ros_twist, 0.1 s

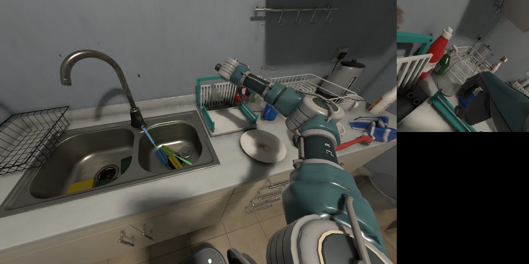R 602 -532 1001, 3 -27 -96, 11 -96 27, 19, tips 15 30 124, 24 64 125, 6 64 125, -10 40 65, -22 40 59. Base. Head -25 44. Camera 128 -40 1350, 65 -30 -70, -42 -91 0

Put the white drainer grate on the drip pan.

twist: {linear: {x: 0.069, y: 0.044, z: 0.038}, angular: {x: -0.04, y: -0.03, z: 0.78}}
gripper: {position: 0.018}
thumb: {thumb_x: 0.000, thumb_y: 0.000, thumb_z: 0.000}
index: {index_x: 0.000, index_y: -0.008, index_z: -0.010}
middle: {middle_x: 0.000, middle_y: 0.000, middle_z: 0.000}
ring: {ring_x: 0.000, ring_y: 0.000, ring_z: 0.000}
little: {little_x: 0.000, little_y: 0.000, little_z: 0.000}
cmd_vel: {linear: {x: 0.000, y: 0.000}, angular: {z: 0.00}}
head: {pan: 0.00, tilt: 0.00}
